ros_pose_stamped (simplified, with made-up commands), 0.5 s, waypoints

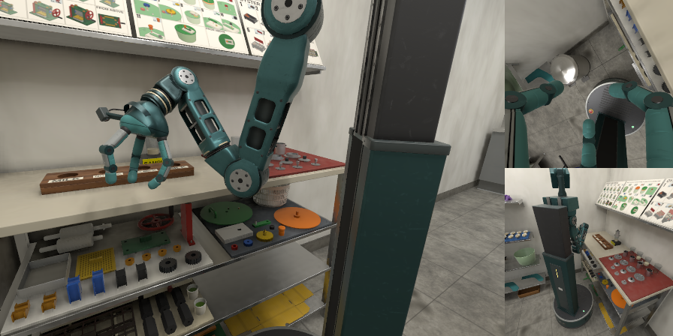R 377 111 104, 10 31 -95, -30 -90 -32, 66, tips 0 -46 152, 34 20 152, -34 20 152. Base. Camera 34 527 266, 21 -94 -26, -97 -22 3
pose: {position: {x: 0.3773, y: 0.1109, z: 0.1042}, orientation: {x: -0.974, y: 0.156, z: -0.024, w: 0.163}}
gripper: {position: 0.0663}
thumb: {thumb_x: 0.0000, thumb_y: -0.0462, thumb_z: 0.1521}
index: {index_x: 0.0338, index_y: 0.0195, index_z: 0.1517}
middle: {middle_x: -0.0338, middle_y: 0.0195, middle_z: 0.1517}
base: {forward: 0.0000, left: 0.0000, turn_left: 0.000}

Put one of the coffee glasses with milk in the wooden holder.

pose: {position: {x: 0.4300, y: -0.0833, z: 0.1169}, orientation: {x: -0.894, y: 0.422, z: -0.064, w: 0.139}}
gripper: {position: 0.0694}
thumb: {thumb_x: 0.0000, thumb_y: -0.0432, thumb_z: 0.1528}
index: {index_x: 0.0374, index_y: 0.0213, index_z: 0.1527}
middle: {middle_x: -0.0374, middle_y: 0.0213, middle_z: 0.1527}
